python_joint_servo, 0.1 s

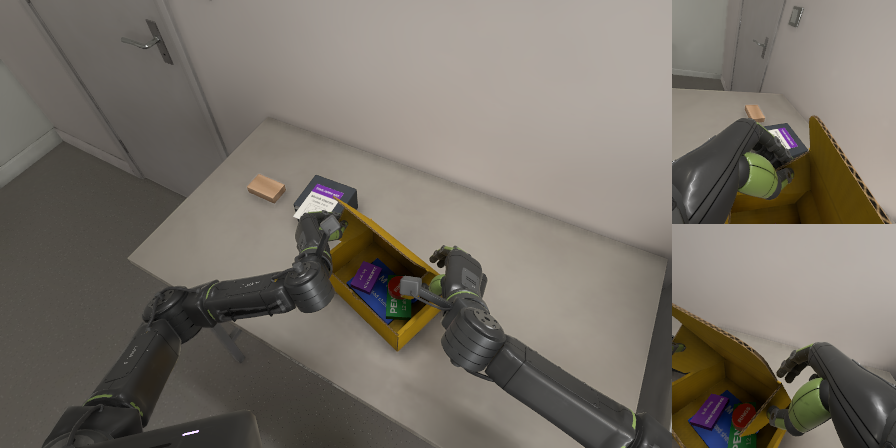R joints 78 58 -73 129 -140 70 -80, 502 -144 178, 32 43 -84, 94 -28 22, 40, tips 15 20 124, 24 74 126, 6 74 126, -10 40 66, -21 39 59. L joints 61 18 -62 110 0 -105 138, 579 54 175, 75 -38 -55, -45 -89 -1, 0, tips 14 -40 123, 21 -52 125, 2 -52 125, -10 -43 56, -22 -42 51. Torso joints 389. Base. Camera 93 -150 874, 55 24 -80, 29 -95 -9
right.servo_j([1.367, 1.009, -1.275, 2.258, -2.446, 1.214, -1.403])
right.gripper.move(0.040)
right.move_thumb(0.015, 0.020, 0.124)
right.move_index(0.024, 0.074, 0.126)
right.move_middle(0.006, 0.074, 0.126)
right.move_ring(-0.010, 0.040, 0.066)
right.move_little(-0.021, 0.039, 0.059)
left.servo_j([1.060, 0.315, -1.085, 1.917, -0.008, -1.828, 2.405])
left.gripper.move(0.000)
left.move_thumb(0.014, -0.040, 0.123)
left.move_index(0.021, -0.052, 0.125)
left.move_middle(0.002, -0.052, 0.125)
left.move_ring(-0.010, -0.043, 0.056)
left.move_little(-0.022, -0.042, 0.051)
torso.move(0.389)
base.move(0.000, 0.000, 0.000)

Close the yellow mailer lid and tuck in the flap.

right.servo_j([1.342, 1.025, -1.296, 2.304, -2.513, 1.196, -1.418])
right.gripper.move(0.039)
right.move_thumb(0.016, 0.019, 0.124)
right.move_middle(0.006, 0.075, 0.126)
right.move_little(-0.022, 0.040, 0.059)
left.servo_j([1.007, 0.367, -1.101, 1.971, -0.041, -1.772, 2.429])
left.move_thumb(0.017, -0.066, 0.111)
left.move_index(0.019, -0.036, 0.118)
left.move_middle(0.005, -0.039, 0.117)
left.move_ring(-0.010, -0.044, 0.055)
left.move_little(-0.021, -0.042, 0.051)
